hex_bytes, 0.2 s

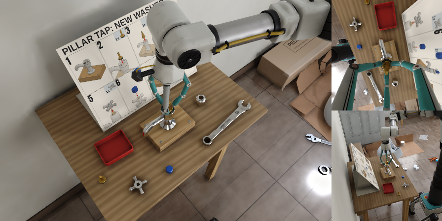R 4 657 433, 0 100 0, 11 0 99, 29, tips 0 -21 200, 18 10 200, -18 10 200. Base. Camera 1633, 0 85 53, 100 0 0

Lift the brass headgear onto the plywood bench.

7FE7FD7FB802800B85D5D800800800800800800800800800800800800
